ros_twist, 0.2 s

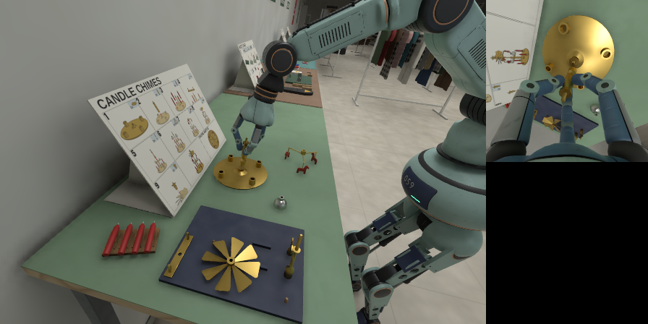R 675 41 97, 24 4 -97, -92 34 -21, 13, tips 0 -13 146, 14 9 146, -11 7 146. Base. Camera 713 614 423, -5 -84 -55, -100 1 8

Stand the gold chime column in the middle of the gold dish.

twist: {linear: {x: 0.001, y: 0.000, z: -0.007}, angular: {x: 0.00, y: 0.00, z: 0.00}}
gripper: {position: 0.001}
thumb: {thumb_x: 0.000, thumb_y: 0.000, thumb_z: 0.000}
index: {index_x: 0.000, index_y: 0.000, index_z: 0.000}
middle: {middle_x: 0.000, middle_y: 0.000, middle_z: 0.000}
cmd_vel: {linear: {x: 0.000, y: 0.000}, angular: {z: 0.00}}
